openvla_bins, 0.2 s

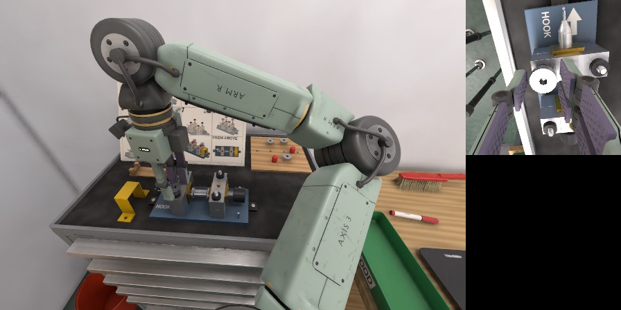R -126 62 376, 0 80 61, 19 -60 78, 35. Base. Camera 1347, 0 -79 -61

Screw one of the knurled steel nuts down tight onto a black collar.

128 128 128 128 61 77 75 128 128 128
